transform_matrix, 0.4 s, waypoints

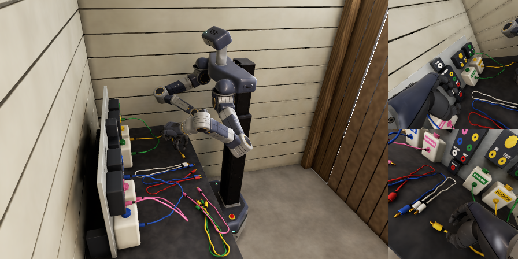R 290 103 46, 1 15 -99, 98 20 4, 21, tips 15 30 124, 23 66 125, 7 66 125, -10 40 66, -21 39 59. L 409 428 334, 13 -33 -94, -76 58 -30, 23, tips 15 -28 124, 24 -66 125, 6 -66 125, -9 -40 66, -21 -39 59. Base. Camera 580 1482 1014, -22 -83 -51, -97 25 2
right matrix: -0.199 0.980 0.011 0.290 0.969 0.196 0.148 0.103 0.143 0.040 -0.989 0.046; gripper: 0.021; thumb: 0.015 0.030 0.124; index: 0.023 0.066 0.125; middle: 0.007 0.066 0.125; ring: -0.010 0.040 0.066; little: -0.021 0.039 0.059
left matrix: -0.642 -0.756 0.128 0.409 -0.747 0.579 -0.326 0.428 0.173 -0.305 -0.937 0.334; gripper: 0.023; thumb: 0.015 -0.028 0.124; index: 0.024 -0.066 0.125; middle: 0.006 -0.066 0.125; ring: -0.009 -0.040 0.066; little: -0.021 -0.039 0.059
base: 0.000 0.000 0.000

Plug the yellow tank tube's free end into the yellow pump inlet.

right matrix: -0.205 0.979 0.010 0.286 0.967 0.201 0.159 0.123 0.154 0.042 -0.987 0.022; gripper: 0.022; thumb: 0.015 0.028 0.124; index: 0.023 0.065 0.125; ring: -0.010 0.040 0.067; little: -0.021 0.038 0.060
left index: 0.024 -0.065 0.125; ring: -0.010 -0.040 0.065
